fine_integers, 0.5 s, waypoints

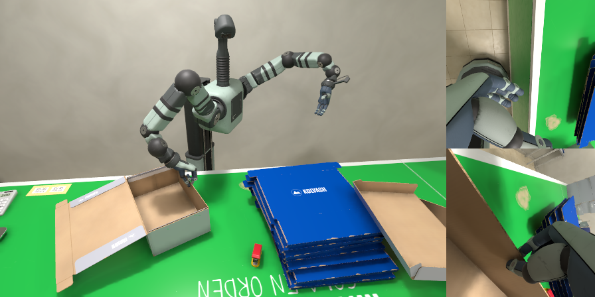R 138 -496 104, 20 -20 -96, 66 75 -2, 0, tips 13 36 104, 14 46 105, 5 37 60, -8 34 53. L 528 106 268, -16 -97 -20, -4 -20 98, 68, tips 13 1 104, 17 -79 106, 4 -80 105, -11 -80 102. Base. Camera 610 -1160 766, -37 77 -53, 90 43 -1
13790,-49553,10399,10151,26879,-1722,0,1286,3602,10354,1369,4571,10482,516,3659,6019,-846,3393,5314,52818,10562,26788,17706,-1534,-1094,6810,1253,107,10435,1731,-7945,10568,376,-7980,10537,-1075,-7954,10208,0,0,0

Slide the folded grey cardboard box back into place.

15681,-56815,10419,12592,25892,-2075,0,1399,4860,9881,1567,3338,10005,517,3660,5652,-846,3393,5114,52830,10495,26807,17735,-1548,-1159,6803,1262,149,10431,1735,-7940,10571,367,-8038,10538,-1071,-7974,10206,-6,0,-1
